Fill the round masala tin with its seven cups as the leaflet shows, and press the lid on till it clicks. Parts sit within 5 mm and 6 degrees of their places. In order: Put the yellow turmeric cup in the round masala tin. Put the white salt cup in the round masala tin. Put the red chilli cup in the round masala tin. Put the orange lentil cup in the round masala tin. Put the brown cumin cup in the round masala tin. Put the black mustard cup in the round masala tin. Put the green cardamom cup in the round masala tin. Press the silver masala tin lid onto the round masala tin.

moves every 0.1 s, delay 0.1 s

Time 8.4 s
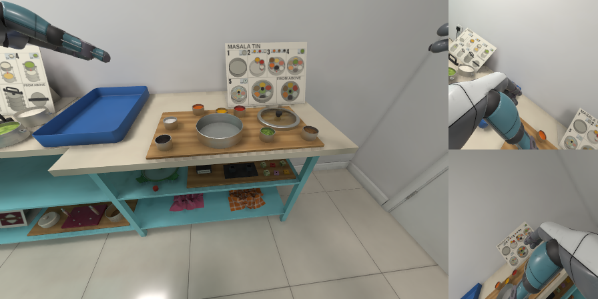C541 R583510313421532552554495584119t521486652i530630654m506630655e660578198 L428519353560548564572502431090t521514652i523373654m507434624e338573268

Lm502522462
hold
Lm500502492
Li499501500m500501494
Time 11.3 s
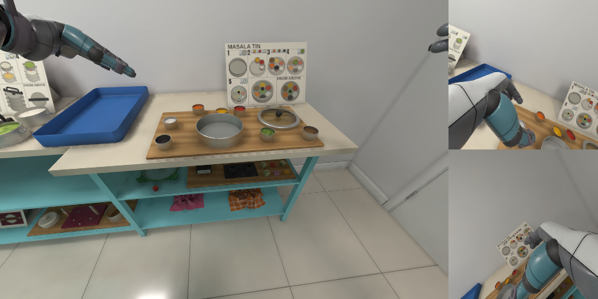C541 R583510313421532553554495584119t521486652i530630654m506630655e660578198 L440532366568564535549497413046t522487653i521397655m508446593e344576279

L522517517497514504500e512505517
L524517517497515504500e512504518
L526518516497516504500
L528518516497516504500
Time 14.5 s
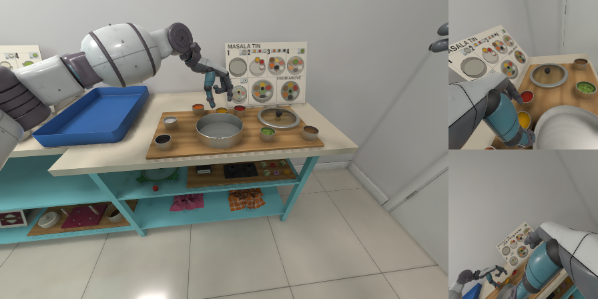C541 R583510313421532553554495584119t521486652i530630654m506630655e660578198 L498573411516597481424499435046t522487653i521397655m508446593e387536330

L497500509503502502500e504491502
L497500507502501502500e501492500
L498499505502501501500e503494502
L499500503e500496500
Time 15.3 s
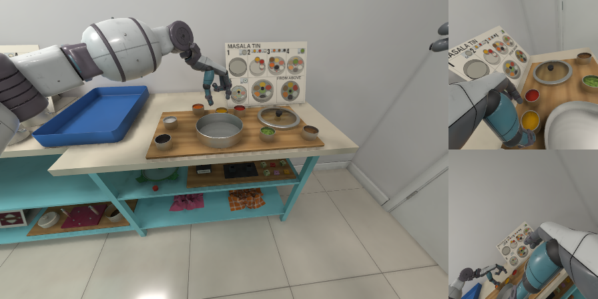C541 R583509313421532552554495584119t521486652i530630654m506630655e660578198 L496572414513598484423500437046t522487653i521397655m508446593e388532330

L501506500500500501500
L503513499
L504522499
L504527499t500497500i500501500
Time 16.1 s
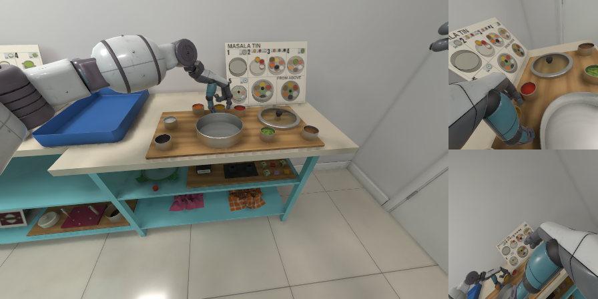C541 R583509313421532552554495584119t521486652i530630654m506630655e660578198 L498585414512598485422500437035t522480653i521403655m508446593e388537330

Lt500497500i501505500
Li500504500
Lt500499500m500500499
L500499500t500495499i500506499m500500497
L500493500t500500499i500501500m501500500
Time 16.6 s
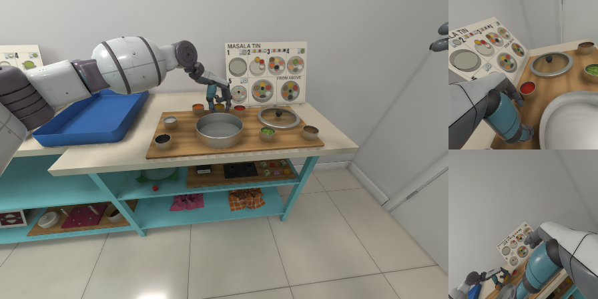C541 R583509313421532552554495584119t521486652i530630654m506630655e660578198 L498585414512598485422500437031t521477653i522407655m508446593e388537330

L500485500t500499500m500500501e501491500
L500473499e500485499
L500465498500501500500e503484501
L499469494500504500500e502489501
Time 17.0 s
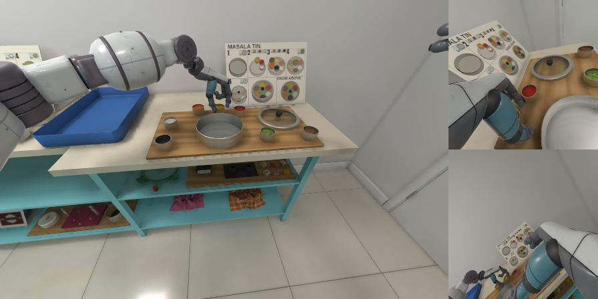C541 R583510313421532552554495584119t521486652i530630654m506630655e660578198 L498577414512598485422500437029t521476653i522408655m508446593e388533330

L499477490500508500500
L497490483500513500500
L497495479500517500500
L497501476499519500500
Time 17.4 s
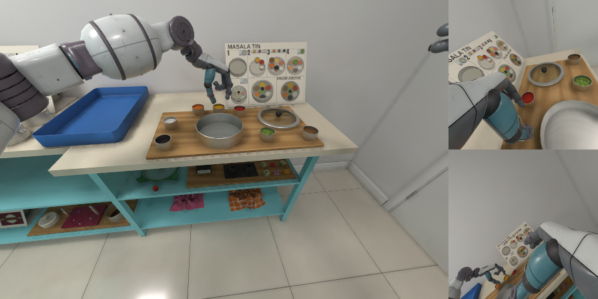C541 R583510313421532552554495584119t521486652i530630654m506630655e660578198 L497569407509598484413500451029t521476653i522408655m508446593e387533330

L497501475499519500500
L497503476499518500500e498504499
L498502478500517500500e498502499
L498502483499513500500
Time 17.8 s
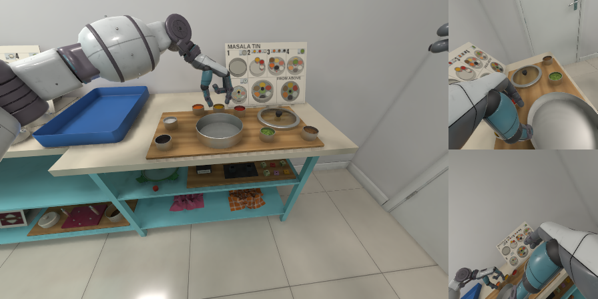C541 R583510313421532552554495584119t521486652i530630654m506630655e660578198 L495570398505598482403500474029t521476653i522408655m508446593e386534329

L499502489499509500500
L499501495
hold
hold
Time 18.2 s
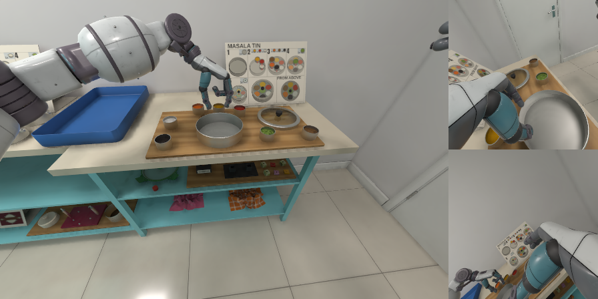C541 R583509313421532552554495584119t521486652i530630654m506630655e660577198 L495570394504598481402500482029t521476653i522408655m508446593e386535329

hold
L500500506t500502500i500499500
L500500513500498500500t500505500i500495500
L499501524500496500500t500508500i500492500
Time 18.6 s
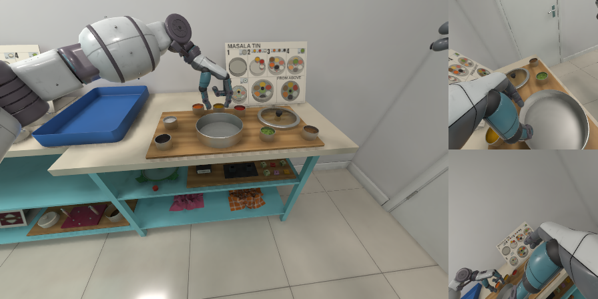C541 R583509313421532553554495584119t521486652i530630654m506630655e660577198 L495570397504598481402500481031t521477653i522407655m508446593e387535330

L499501534500494500500t500510500i499490500e517497509
L498502543500493500500e522496511
L498503547500492501500e526497511
L498508545500492501500e527500512
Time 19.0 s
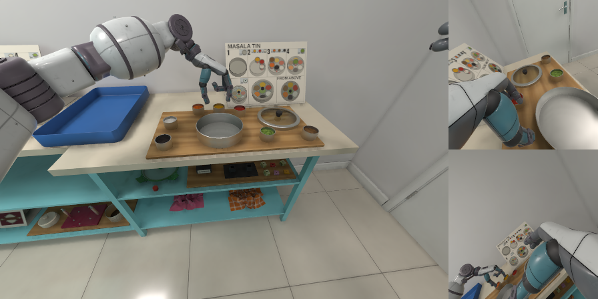C541 R583510313421532553554495584119t521486652i530630654m506630655e660578198 L494571415506598480404500471045t521487653i521397655m508446593e396535334

L499508540501493500500
L498509530501495500500
L499504519501497500500
L499503509501498501500
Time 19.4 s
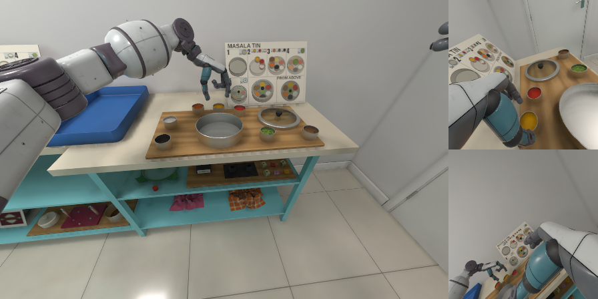C541 R583509313421532553554495584119t521486652i530630654m506630655e660577198 L494573426507598481406500465045t521487653i521397655m508446593e405535337

hold
hold
hold
L501505498
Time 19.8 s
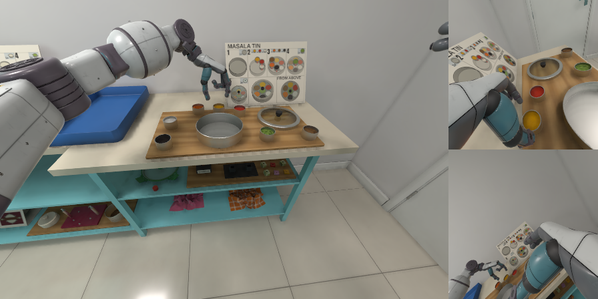C541 R583509313421532552554495584119t521486652i530630654m506630655e660578198 L494573427507598481407500464045t521487653i521397655m508446593e405535338

L502512496
L502520495
L502523496t500496500i500501500e495509498
L501521497t500493500i500505500e495508497
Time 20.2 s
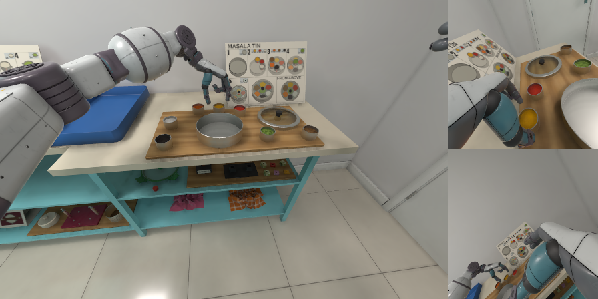C541 R583510313421532552554495584119t521486652i530630654m506630655e660578198 L495582425506598481407499464044t521485653i521397655m508446593e403539337

L500516498i500508500e497506499
Lt500495500i501510500
L500503500t500496500i500505500
Li500504500
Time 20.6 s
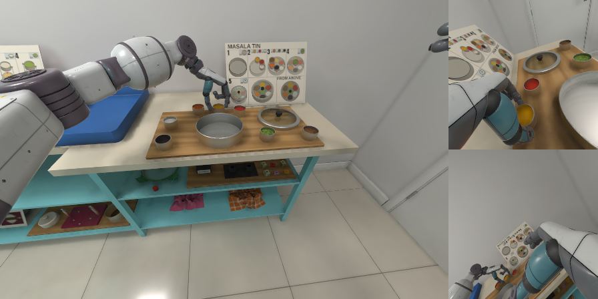C541 R583510313421532552554495584119t521486652i530630654m506630655e660578198 L494585425506598482407499464033t521480653i522406655m508446593e402540337

Lt500501500
Lt500498499i500505499m500500499
L500499501t501494499i501509499m500500496
L500493500t501491499i502510499
L500485500i501509499m500500496
L500472499t500489499i501510499m500500496
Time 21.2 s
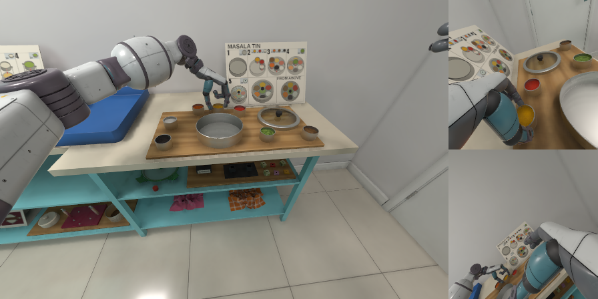C541 R583510313421532552554495584119t521486652i530630654m506630655e660578198 L495582425507598482407500464032t521479653i522409655m508446589e403540337

L500464497m500500496e500483499
L500467489500502500500m500500496e494484496
L500478477500504500500t501491499i501509498m501500496e486490494
L500490464500507500500t501494500i501507499m501500496e476497489
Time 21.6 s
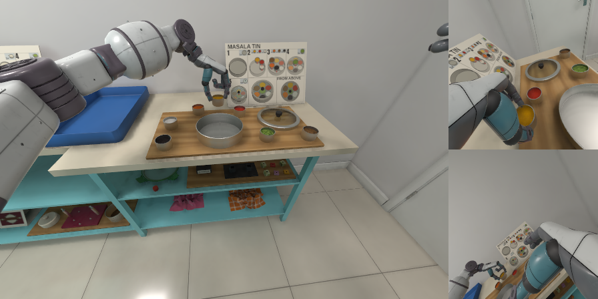C541 R583510313421532552554495584119t521486652i530630654m506630655e660578198 L494570420506598482406500467032t521479653i522409655m508446584e400534336

L500497454500508500500t501495500i501505499e472501488
L500500451500509500500t501493499i501506499m500499499e472503487
L500501452499509500500t501492499i501507499m500499499e476504488
L501502464499507500500t501491499i501508499m500499498e483503491
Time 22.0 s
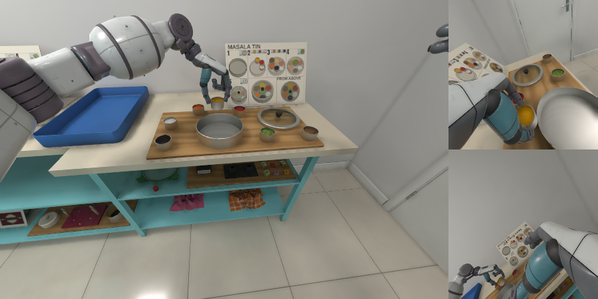C541 R583510313421532552554495584119t521486652i530630654m506630655e660578198 L494570404504598482403500477032t521479653i522408655m509445581e389535331

L501502477499505499500t501490499i501510499e489502494
L501502489
hold
Lt500491499i501509499
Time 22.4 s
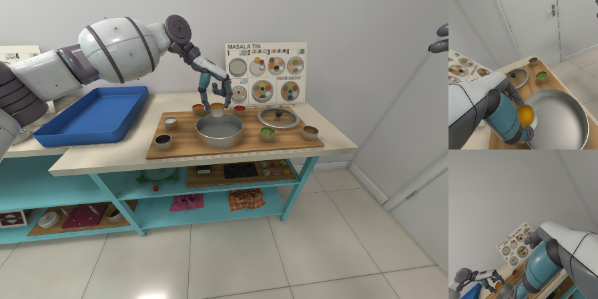C541 R583510313421532552554495584119t521486652i530630654m506630655e660578198 L495570395504598482402500482032t522479653i522409655m509445579e386535329

Lt500493499i501507499
Lt500494499i501506499
L501502500t500495499i500505499m500500501
L502505500m500500502
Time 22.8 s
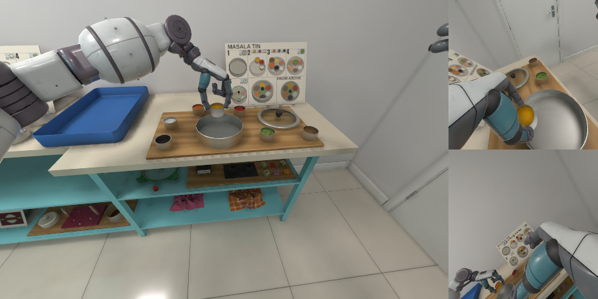C541 R583510313421532552554495584119t521486652i530630654m506630655e660578198 L495571395504598481402500482033t521479653i522408655m509445580e386535329

L502510500t501493499i501507499
L502515500t500490499i501509499
L501519500i501510498m500500499
L500520500t500489499m500500498
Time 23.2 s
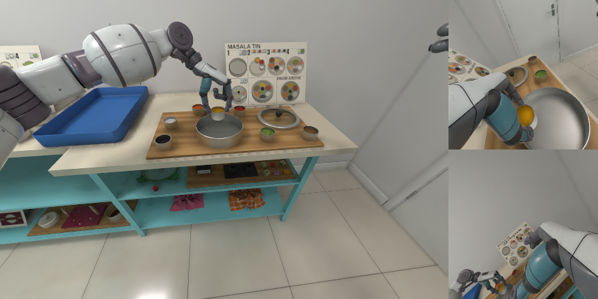C541 R583510313421532552554495584119t521486652i530630654m506630655e660578198 L495576395503598481402500483032t521479653i522408655m509445581e386538329

L500520500t501490499
L500517500
L500512500
L500507500e501499501
